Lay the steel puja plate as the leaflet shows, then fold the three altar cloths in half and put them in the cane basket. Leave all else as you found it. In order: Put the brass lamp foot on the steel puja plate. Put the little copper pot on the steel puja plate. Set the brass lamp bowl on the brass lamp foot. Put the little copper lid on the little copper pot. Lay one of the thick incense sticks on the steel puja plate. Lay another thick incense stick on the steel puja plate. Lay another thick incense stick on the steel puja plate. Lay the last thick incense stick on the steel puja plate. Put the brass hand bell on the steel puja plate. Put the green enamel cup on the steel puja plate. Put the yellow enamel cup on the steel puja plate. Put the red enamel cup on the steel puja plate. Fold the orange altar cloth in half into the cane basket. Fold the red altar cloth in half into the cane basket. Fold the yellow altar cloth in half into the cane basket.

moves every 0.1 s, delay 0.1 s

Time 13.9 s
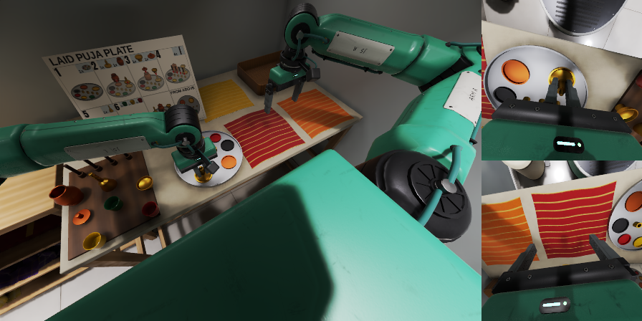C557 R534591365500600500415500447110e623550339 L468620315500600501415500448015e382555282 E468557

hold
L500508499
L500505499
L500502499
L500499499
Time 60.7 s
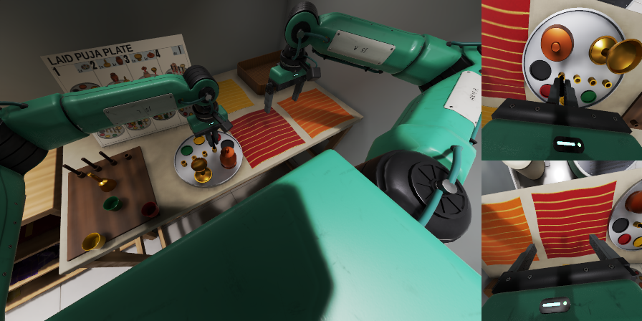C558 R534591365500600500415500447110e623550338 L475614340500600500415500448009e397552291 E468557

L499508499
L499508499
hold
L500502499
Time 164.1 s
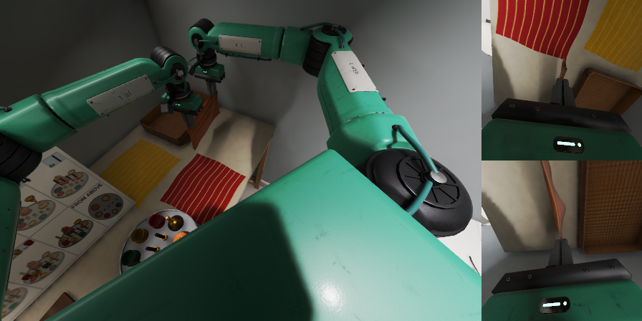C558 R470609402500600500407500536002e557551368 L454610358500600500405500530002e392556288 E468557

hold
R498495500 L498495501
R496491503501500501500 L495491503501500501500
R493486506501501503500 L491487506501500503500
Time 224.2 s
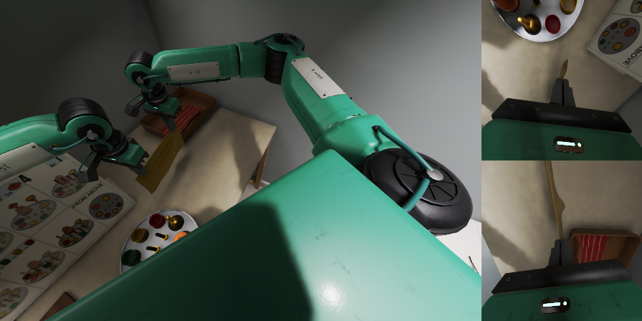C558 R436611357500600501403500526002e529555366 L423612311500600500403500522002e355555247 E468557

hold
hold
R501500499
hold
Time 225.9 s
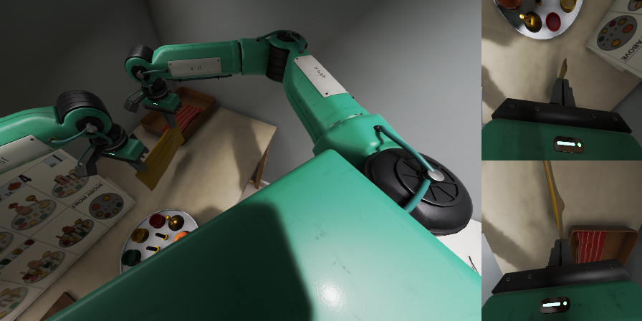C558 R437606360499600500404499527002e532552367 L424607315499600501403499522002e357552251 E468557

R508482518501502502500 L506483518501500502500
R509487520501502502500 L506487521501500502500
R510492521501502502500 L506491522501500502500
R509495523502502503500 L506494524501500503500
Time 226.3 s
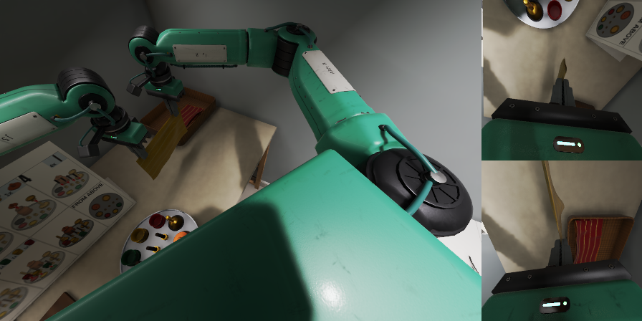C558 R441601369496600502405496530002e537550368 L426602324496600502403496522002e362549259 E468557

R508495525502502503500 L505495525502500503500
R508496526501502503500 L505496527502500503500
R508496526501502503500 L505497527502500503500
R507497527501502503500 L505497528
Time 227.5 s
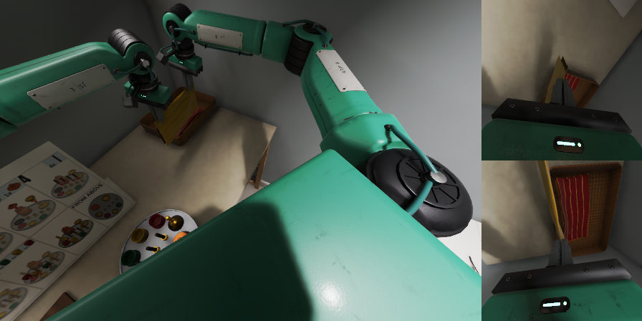C558 R447599405483598508409482538002e544551368 L429599361484598507404483522002e383544281 E468557

R495500527502502504500 L493500529503499504500
R493500527502502504500 L491500527503500504500
R491500525502502504500 L489500525503500504500
R488500522502502504500 L487500523503499504500
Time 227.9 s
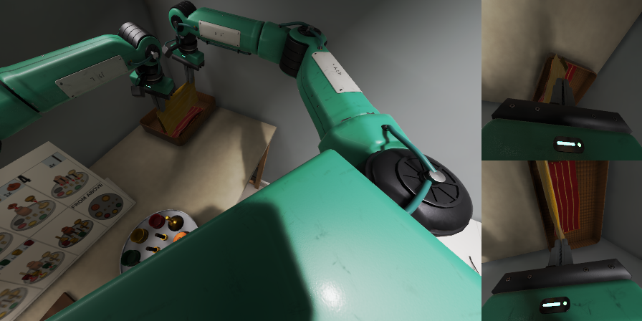C558 R444599417478597510411476540002e539552368 L425600373478597510405476520002e391544287 E468557

R486501519503502504500 L485501520503499504500
R483502517503501505500 L482502518503498505500
R481504516503501506500 L479504516503498505500
R479506515503501506500 L477506516504498505500
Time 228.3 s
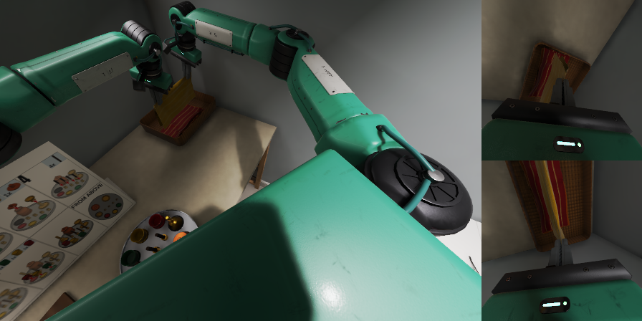C558 R437600426471595514414468541002e531554366 L417601382471595513406469517002e396545289 E468557

R477508514503501506500 L476509516505497505500
R477509513503501506500 L476510514504497506500
R478511512503501506500 L477511512504497506500
R479513510503500505500 L479512510504498505500
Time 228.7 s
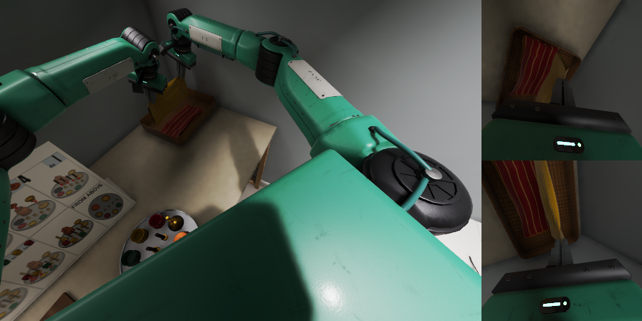C558 R427605432463591517418459540002e521558363 L407606389463591517409461511002e398548291 E468557

R480515507503500504500 L480514508503498504500
R484514505502500503500 L484514506503498502500
R489513503501500503500 L488513504503498502500
R493509501501500502500 L492509502
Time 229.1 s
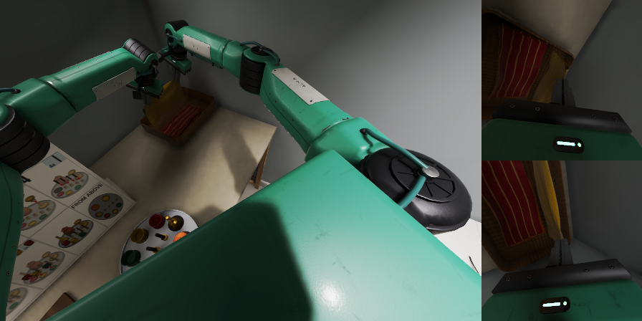C558 R420611436459589519420455539002e510561359 L400612392459589519410457507002e400551292 E468557

R496505500 L495506501
R499501498
hold
hold
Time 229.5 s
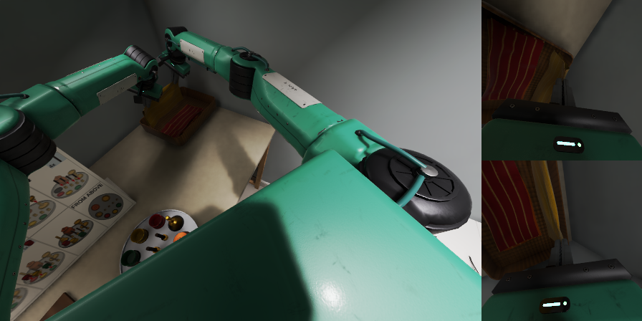C558 R418614437458589520420454539002e506562357 L398614393458589520410456506002e400553292 E468557

hold
hold
hold
R501498496 L500499498
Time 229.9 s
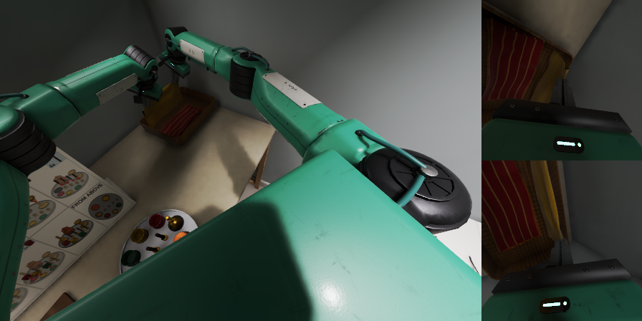C558 R418614437458589520420454539002e506562357 L398614393458589520410456506002e400553292 E468557

R501497495 L500499497
hold
hold
R502498497500500501500
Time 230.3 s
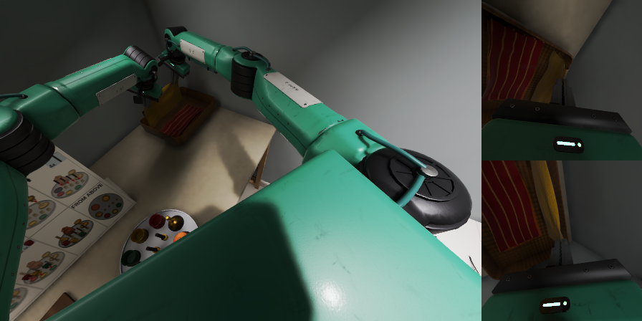C558 R418613436458589520420454539002e507562358 L398614393458589520410456506002e399553292 E468557

hold
hold
R501499496
hold
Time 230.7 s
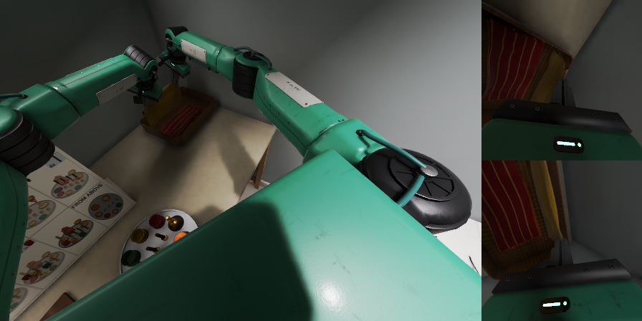C558 R418613436457588520421453539002e508562358 L398614393458589520410456506002e399553292 E468557

hold
hold
hold
hold
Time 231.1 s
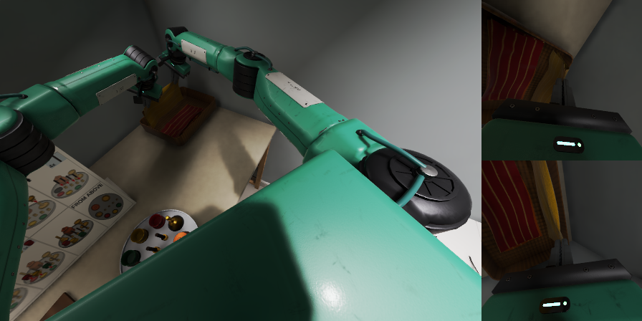C558 R418613436457588520421453539002e508562358 L398614393458589520410456506002e399553292 E468557

hold
hold
hold
R503500496500500499500 L502501498
R505502496 L504503497
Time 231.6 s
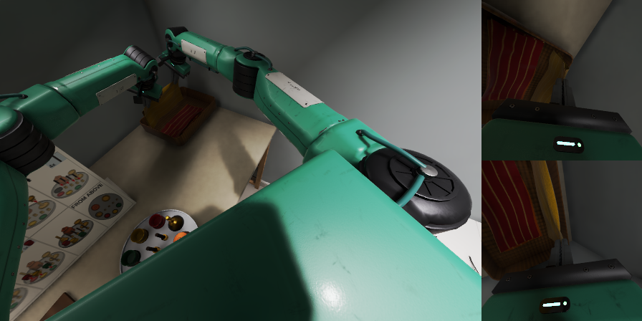C558 R419614436458589519420454539002e509562358 L399615393458589520410456506002e399553292 E468557

R507506495500500498500 L506506495499500499500
R510508494499500497500 L508508494498500497500
R512510492498500497500 L510510494498501496500
R513511492498500497500 L512511493498501496500
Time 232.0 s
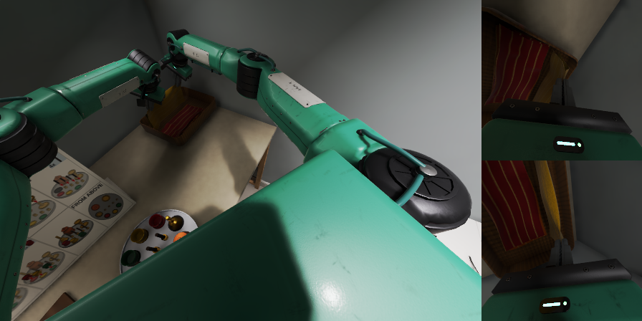C558 R422618434461590518419457540002e513564360 L402618391461590518409460508002e399555292 E468557

R513511492498500496500 L513512492498501496500
R513511492498500495500 L513512492498501496500
R514511491498500495500 L513512492498501495500
R514511491498500495500 L513512493497500495500
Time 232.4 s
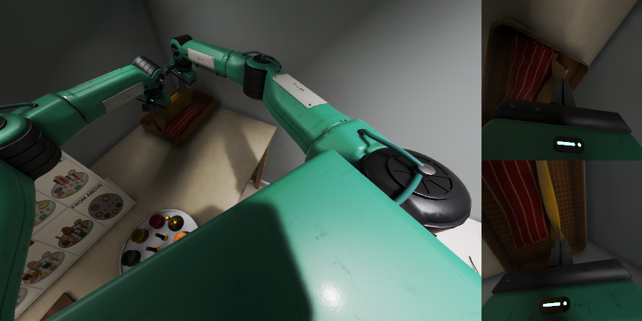C558 R429624431468594515416465541002e517566362 L408625388468594515406467510002e399558292 E468557

R514511492497500495500 L513512493497500495500
R514512492497500495500 L513511493498501495500
R513512492498500495500 L512511492498501495500
R512512492498500495500 L512512492497501495500
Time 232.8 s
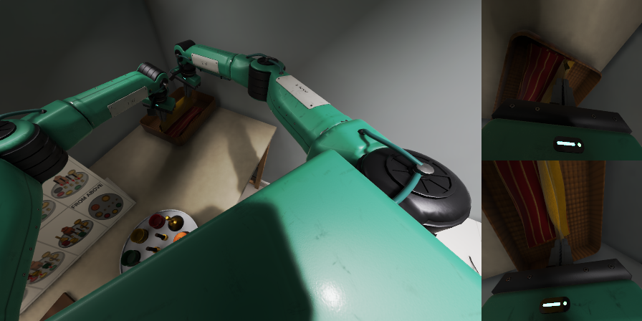C558 R434630429475596511414473542002e520567362 L414631385475596511404474512002e399561291 E468557

R512512493498500495500 L512513493497501495500
R512512493498500495500 L511513494498501495500
R511513493498500495500 L511513494498501495500
R511513492498500495500 L510514493498500495500
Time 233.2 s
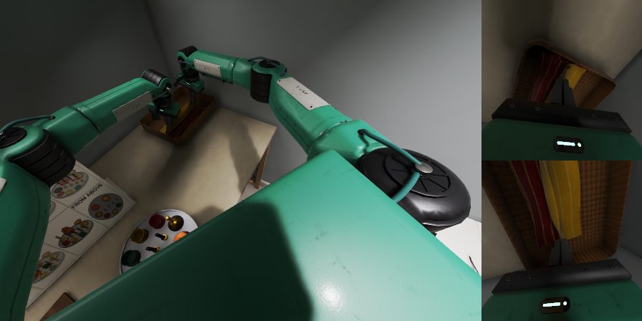C558 R439636426482598508412481543002e521569363 L419637383483598508403482515002e400565292 E468557

R511514492498500495500 L510514493498500496500
R511513494498500496500 L510513494499500497500
R509511495499500497500 L509512494499500497500
R507509495499500498500 L506509495499500497500
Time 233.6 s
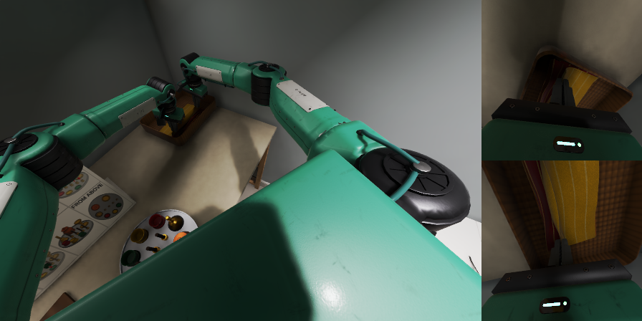C558 R443642424488599506411486543002e522572362 L423643381488599506402487515002e401569291 E468557

R505506496499500498500 L504505497499500498500
R504503497 L502504497
hold
L500500498
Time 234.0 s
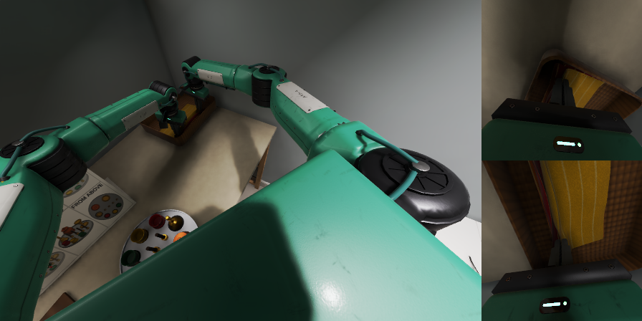C558 R444644424489599505411488543002e522573362 L424645381489599505402488515002e401570291 E468557

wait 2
R500499498
hold
R499499499
R499499499
hold
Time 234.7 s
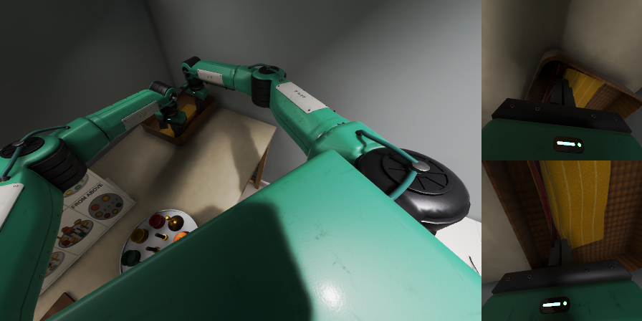C558 R444644424489599505411488543002e521573362 L424645381489599505402488515002e401570291 E468557

hold
hold
R500499498500500500515 L500498499500500500515
hold
hold
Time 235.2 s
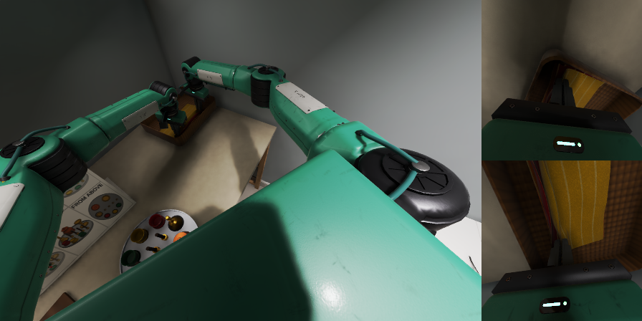C558 R444644424489599505411488543017e521573362 L424645381489599505402488515017e401570291 E468557

L500499498
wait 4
R504496497500500498500 L503497497500500498500
R507493496499500497500 L506494496499500496500
R507488495498500497500 L507489495498500496500
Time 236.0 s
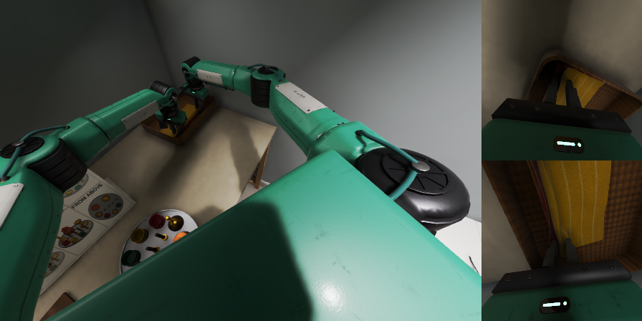C558 R445643424491600504410490544017e522572362 L425644380491600504402491515017e401570291 E468557

R507484495498500496500 L506484495498500497500
R505479496 L504479496499500498500
R502475497 L502476497500500498500
R501474497500500499500 L501475498
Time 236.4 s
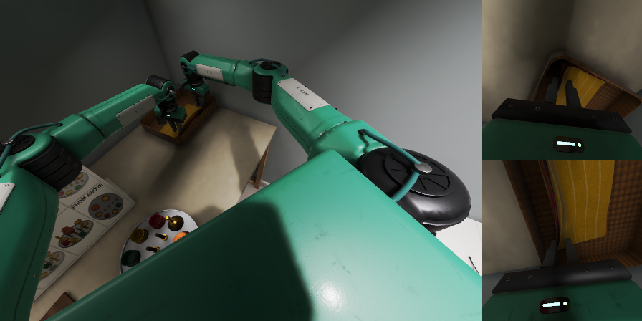C558 R447635423495600503410494544017e524568364 L427636379495600503401495515017e399566291 E468557

R500474498 L500475498
R500475497 L500475497
R500476497 L499476497
R500478498 L499478498
